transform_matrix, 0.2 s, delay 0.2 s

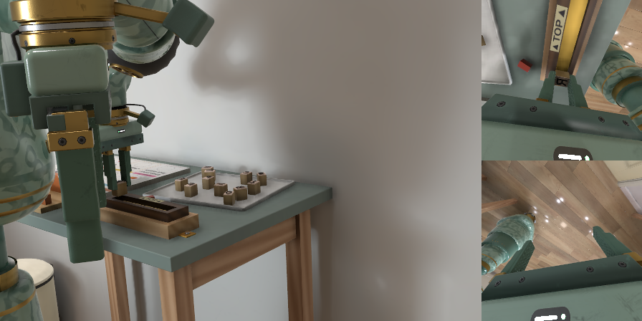R 246 -652 245, 0 0 -100, 0 -100 0, 110. L 258 121 78, 0 -1 -100, -79 -61 0, 24. Base. Camera 277 -1081 373, 19 96 -22, 98 -20 -6
right matrix: 1.000 0.000 -0.001 0.246 0.000 -1.000 -0.001 -0.652 -0.001 0.001 -1.000 0.245; gripper: 0.110
left matrix: 0.609 -0.793 0.002 0.258 -0.793 -0.609 -0.009 0.121 0.009 0.004 -1.000 0.078; gripper: 0.024
base: 0.000 0.000 0.000

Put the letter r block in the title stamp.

right matrix: 1.000 0.000 0.000 0.247 0.000 -1.000 -0.001 -0.652 0.000 0.001 -1.000 0.245
left matrix: 0.608 -0.794 0.004 0.257 -0.794 -0.608 -0.008 0.122 0.009 0.002 -1.000 0.067; gripper: 0.000
